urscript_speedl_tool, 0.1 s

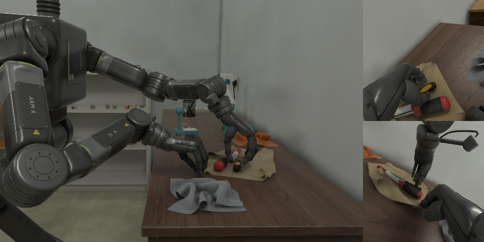R 57 284 808, 44 89 15, 90 -42 -13, 0, tips 15 37 125, 20 52 126, 4 49 126, -13 47 122, -27 49 109. L 172 267 838, -9 99 -7, -97 -7 24, 28, tips 14 -26 124, 21 -68 125, 4 -69 125, -12 -69 122, -28 -71 110. Base. Camera 1108, 0 18 98, 100 -1 0

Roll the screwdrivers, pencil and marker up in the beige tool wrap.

speedl(in_tool([0.000, 0.000, 0.000, 0.00, 0.00, 0.00]), a=5) # right
rq_move(254) # right
set_thumb([0.000, 0.000, 0.000]) # right
set_index([0.000, 0.000, 0.000]) # right
set_middle([0.000, 0.000, 0.000]) # right
set_ring([0.000, 0.000, 0.000]) # right
set_little([0.000, 0.000, 0.000]) # right
speedl(in_tool([-0.010, -0.003, 0.035, 0.00, 0.00, 0.00]), a=5) # left
rq_move(182) # left
set_thumb([0.000, 0.000, 0.000]) # left
set_index([0.000, 0.000, 0.000]) # left
set_middle([0.000, 0.000, 0.000]) # left
set_ring([0.000, 0.000, 0.000]) # left
set_little([0.000, 0.000, 0.000]) # left
set_base([0.000, 0.000, 0.00])
